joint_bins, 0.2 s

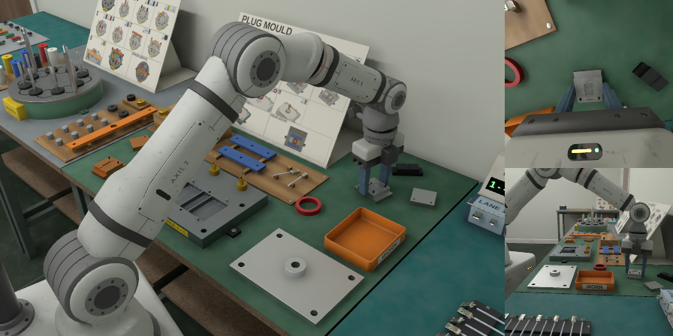R joints -4 44 78 0 58 93, 697 48 25, 0 0 -100, 100 2 0, 50. Torso joints 365. Camera -23 -626 729, 43 71 -56, 84 -54 -4

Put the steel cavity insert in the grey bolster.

128 128 128 128 128 128 93 128
